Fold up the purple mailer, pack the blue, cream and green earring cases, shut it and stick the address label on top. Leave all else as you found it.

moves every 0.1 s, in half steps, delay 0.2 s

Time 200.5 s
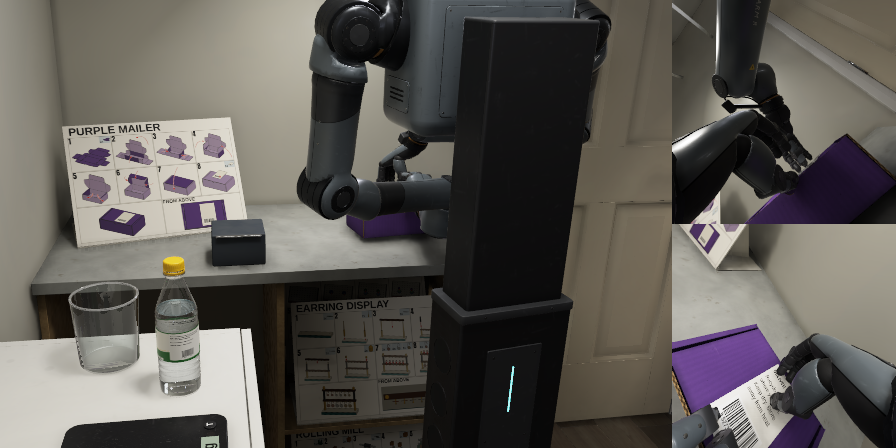C519 R544632688506599487433514573026t517526624i526569625m506569625r486567621e632572628 L553628662475553581504584446030t516477623i526430625m506430625r485430621e500592554

Ri501509502m500508504
Ri501509502m500508504
Ri501509502
hold
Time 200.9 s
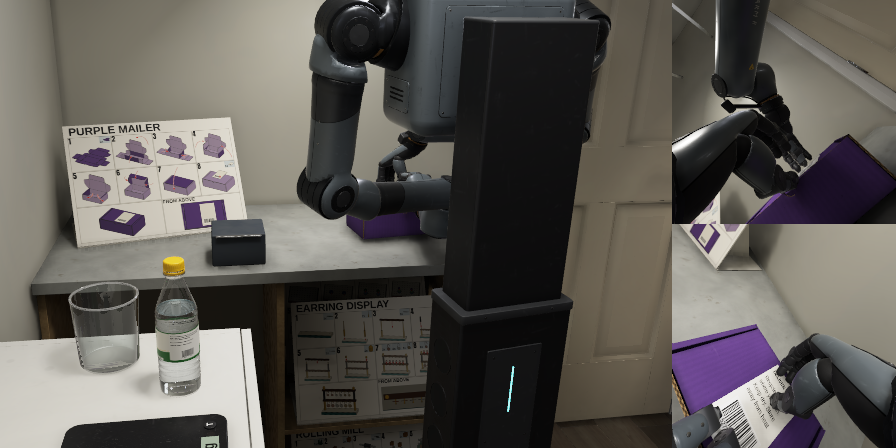C519 R543632688506599487433514573025t517526624i525568625m506567625r486567621e632572628 L553628662475553581504584446030t516477623i526430625m506430625r485430621e500592554

hold
R504524501i501510501 L490504501497500497500
R504520501 L477504494494498495500r500499500
R504518501 L459508487491494492500e472498477
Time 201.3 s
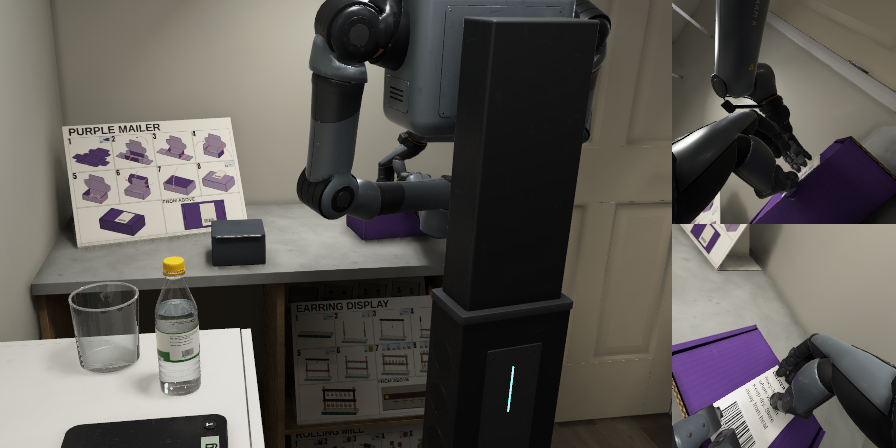C519 R543632688506599486433514573024t517526624i525567625m506567625r486567621e632572628 L553628662475553581505584446030t516477623i526430625m506430625r485430621e500592554

L444510481490492486500e464496469
R504518501i501507501m500509503 L442518480489492484500
Ri501506501 L447530483490494486500
L463536494493496492500
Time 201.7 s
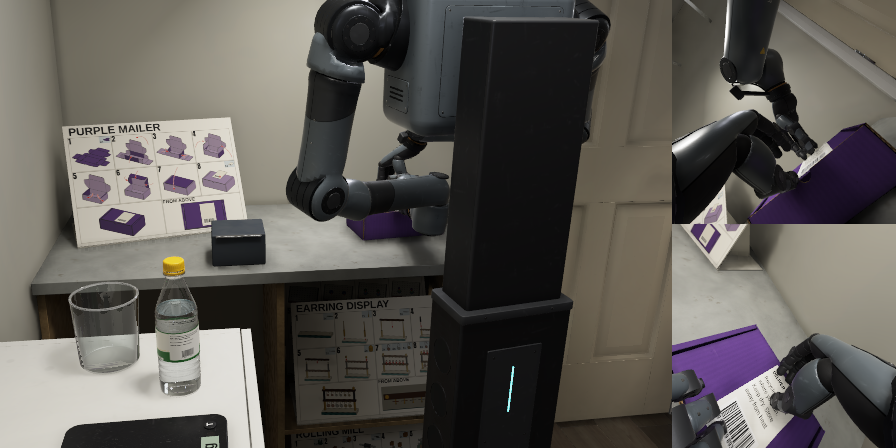C519 R543632688507599486433515573025t517526624i526570625m506567625r486567621e632572629 L543630658476560576513580441030t516477623i526430625m506430625r485429621e493591547

Ri500505501 L482536510
Ri500504500m500509502 L494532516
L498524513
R507518494i500503500 L498514509
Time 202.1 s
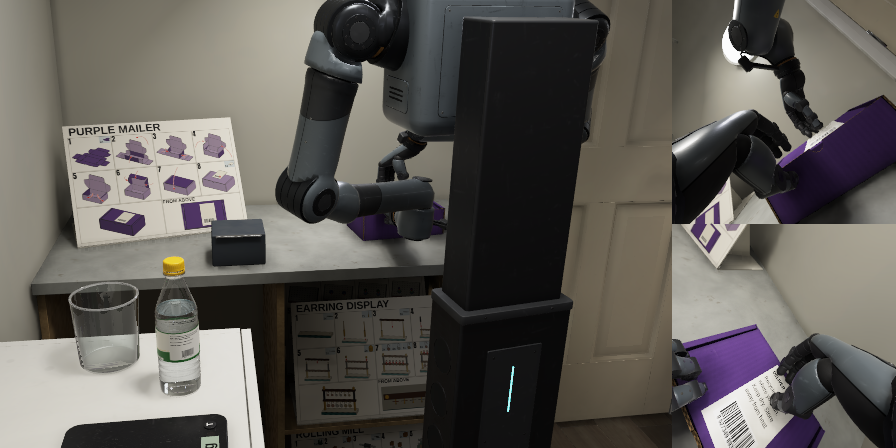C519 R543632688507599486433515573025t517526624i526570625m506567625r486567621e632572628 L537637657478564573519577439030t516477623i526430625m506430625r485429621e492591547

R510518484497502497500i500503501
R513518473i500502501 Lt501499501
R515520460495502497500i500499501
R519520451495504497500i500497500m500503502
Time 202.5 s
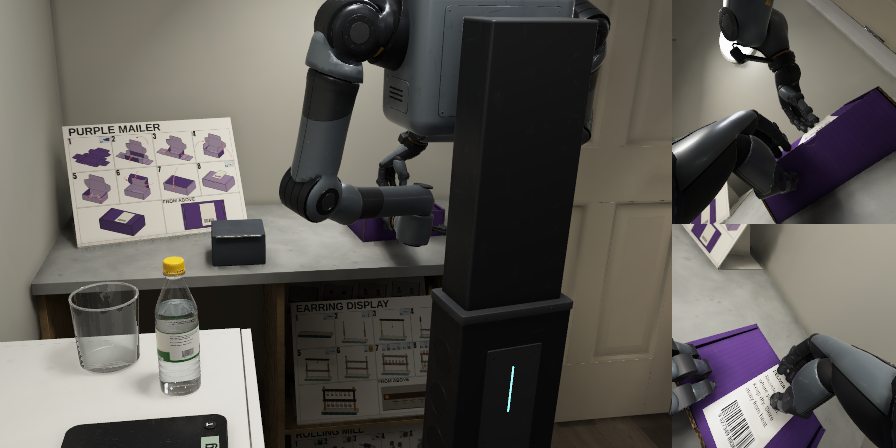C519 R544632686507599486434515573029t517526624i526572625m506571625r486567621e634573627 L537639658478564573519576438031t516478623i526430625m506430625r485429621e493591548

R521520446i500496500m500501502 Lt502498500
R521520446493504498500i500496499m500499502
R521520446m500498502
R522518447493504498500i500498499m500498501
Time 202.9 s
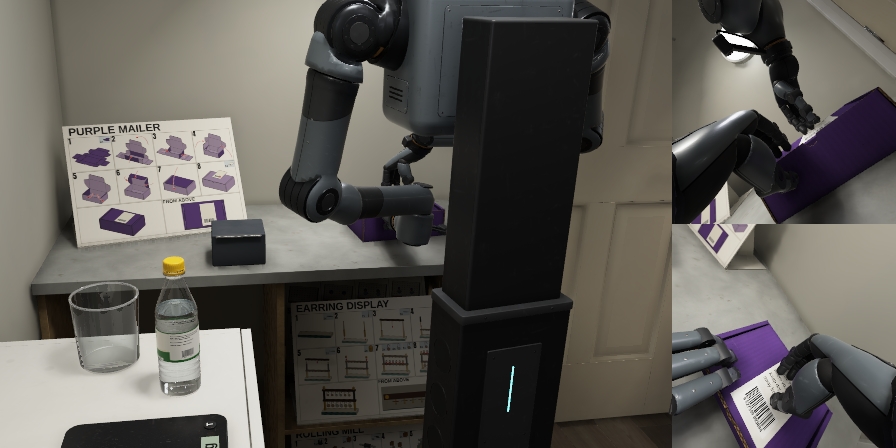C519 R547632677507599487435514575028t517526624i526569626m506573625r486567621e639575621 L537639657478565573519576438031t516477624i526430625m506430625r485429621e493591547

R520518450m500498502
R517516459495502497500 Lt502498500
R514516469m500499501
R511514480
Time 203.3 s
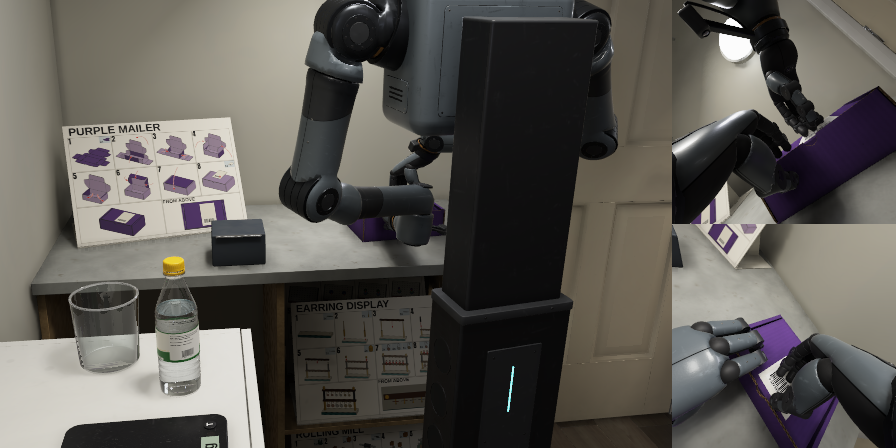C519 R550633667506599486437515576024t517526624i525567625m506568625r486567621e644576615 L537639658478565573519576438030t517477624i526430625m506430625r485429621e493591547

R507514489
Lt501497499
Rm500502502
Rm500503502
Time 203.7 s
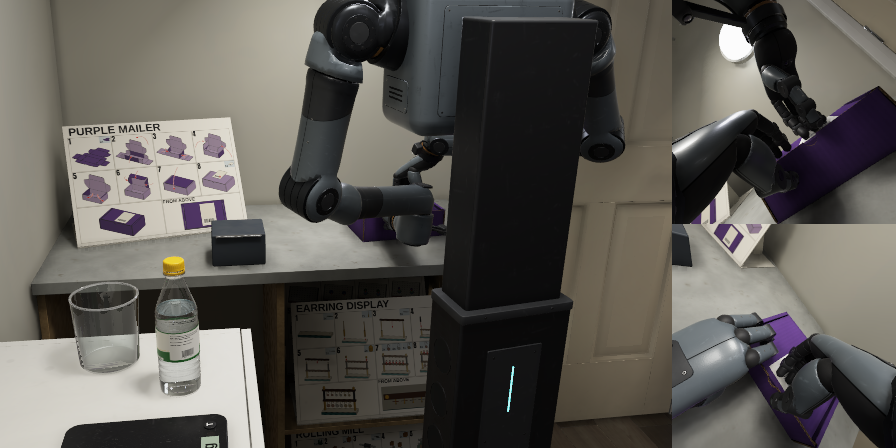C519 R551633664506599485437515576023t517526624i525567624m506566624r486567621e645577613 L537639658478565573519576438030t517477624i526430625m506430625r485429621e493591547

R505504494 L499492504
R506492492m500504502e509492503 L501482502t501498500i500499500m500499500r500499500
R518474484t500494499i501506500m500510501r499506500 L501466489t501504500i501493500m500493500r499494500
R535452477t500498500i500504501m500505500r500503500 L500452471t501500500i500499500m500499500r500499500
R552442472t500495500i500505501m500503499r500505500 L494444452t500507501i501495500m500495500r500495500e466490458
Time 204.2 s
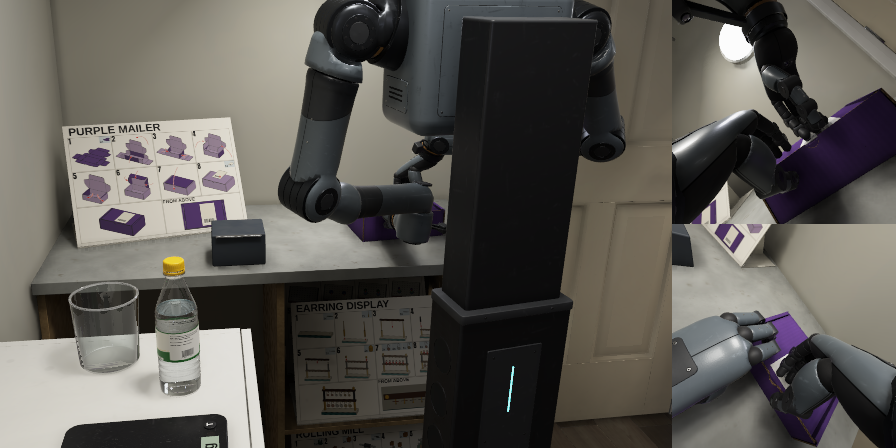C519 R552632663507598484437517576025t517526624i525567624m506569626r486567621e648575613 L537637658478565573519576438030t517476623i526430625m506430625r485429621e492591546

R564440470t500499500i500501500m500498499r500501500 L487436443t499502501i500500499m500499500r500500501
R564438477t500494500i500505500m500503499r499506500 L485434450t499507500i501494500m500494500r499494500
R556434485t500499500i500502500m500502500r500502500 L485434463t499500500i500498500m500498500r500499500
R542442494t500495500i500504500m500504500r500504500 L487444479t500505499i500495500m500496499r500496499
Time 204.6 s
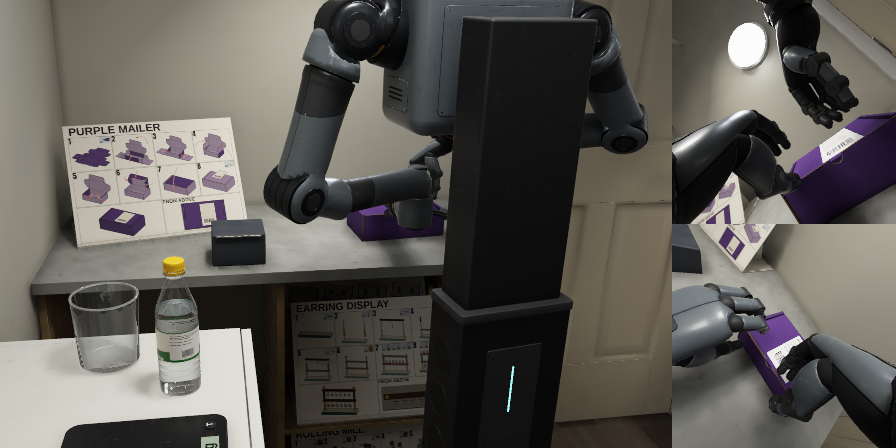C519 R564619657507599484437517576033t517522624i526572625m506573625r485572621e661567609 L535624647478565573519576438039t517481624i526426625m506425625r485425621e484588535

R527456498t500492500i501508500m500507500r499507500 L490456488t500509500i501492500m500492500r499492500
R515474500t500486500i501513500m500513500r499513500 L494474493t500515500i501486500m500486500r499486500
Rt500483500i502517500m500516500r499516500 Lt500517500i502483500m500483500r499484500
Rt500481500i502517500m500518500r499516500 L500500500t500518500i502482500m500482500r498483500
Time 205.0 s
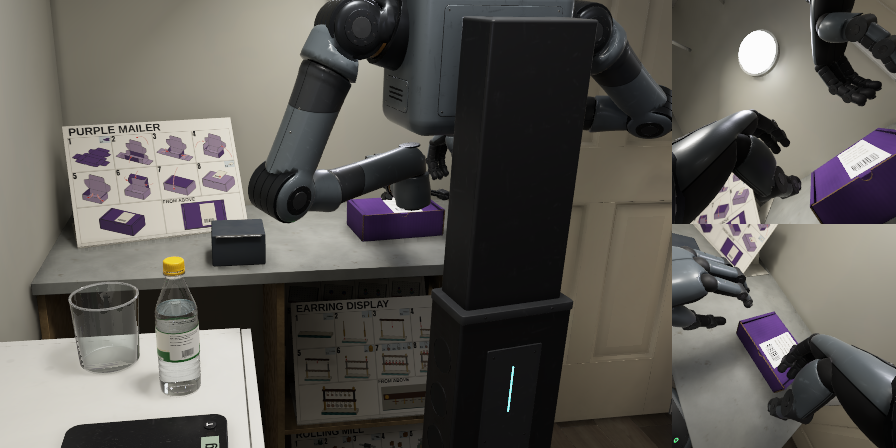C519 R572608655507598484437517576047t517515624i526579625m506579625r485579621e667561607 L532612643478565573519576438053t517488624i527418625m506418625r484418621e480586531

Rt500483499i501514500m500518499r499515500 Lt500517498i502484499m500483500r499486500
Rt500485498i501510499m500515499r499513500
Ri501508498r499508500 Lr499493500
Rr499506500
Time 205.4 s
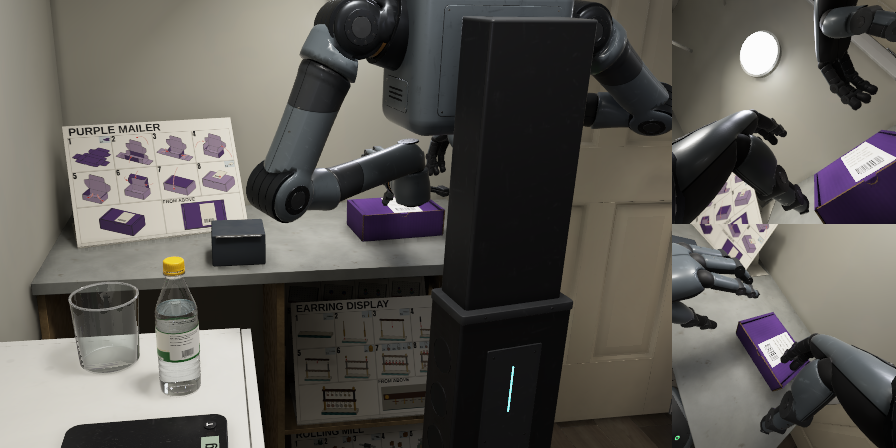C519 R572607655507598484437517576090t517494624i528600625m506601625r483599621e667561607 L532612643478565573519576438096t517510623i529396624m506396625r482398621e481586531

L501498496
L503498495
hold
hold
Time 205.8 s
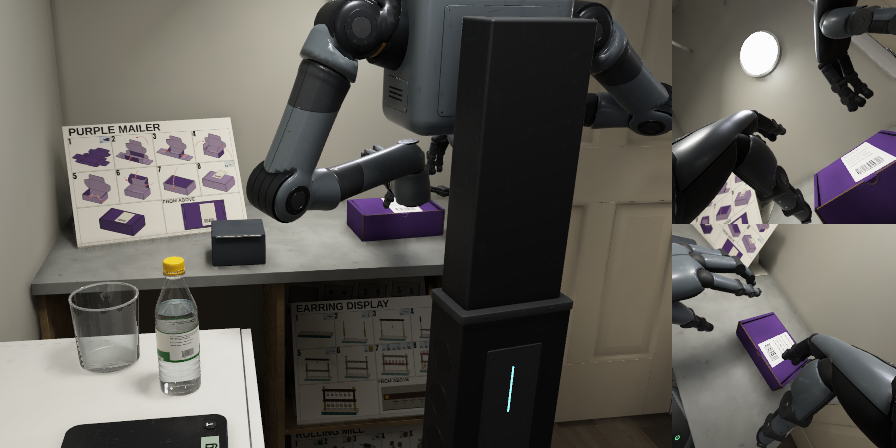C519 R572608655507598484437517576096t517487622i529603624m506607624r482607621e667561607 L532612642478565573519576438096t517513622i529396624m506393625r482393621e481586530

hold
hold
hold
hold
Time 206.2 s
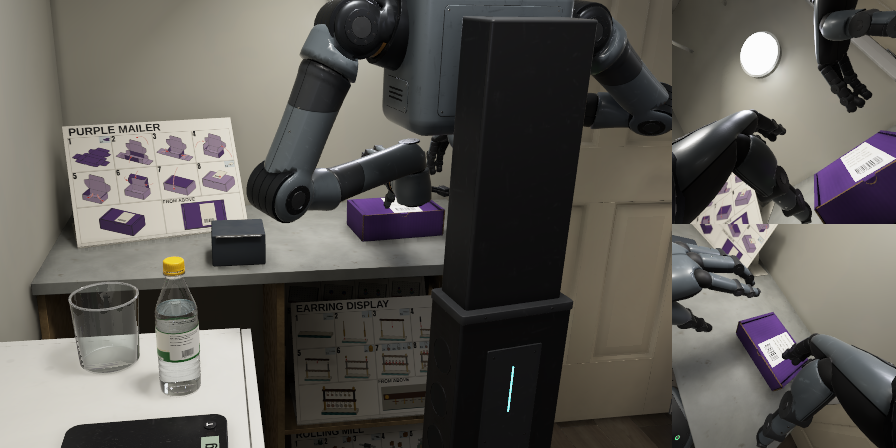C519 R572608655507598484437517576096t517487622i529604624m506607624r482607621e667561607 L533612642478565573519576438096t517513622i529396624m506393625r482393621e481586530

hold
hold
hold
hold
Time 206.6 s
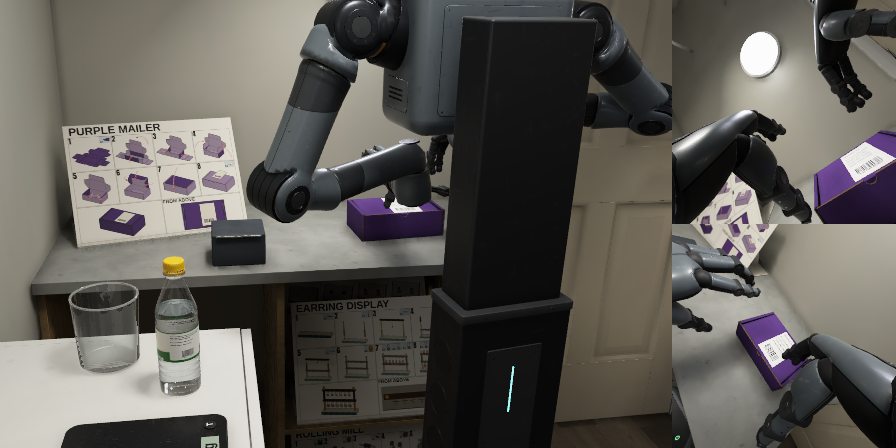C519 R572608655507598484437517576096t517487622i529604624m506607624r482607621e667561607 L533612642478565573519576438096t517513622i529396624m506393625r482393621e481586530

hold
hold
hold
hold
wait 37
done
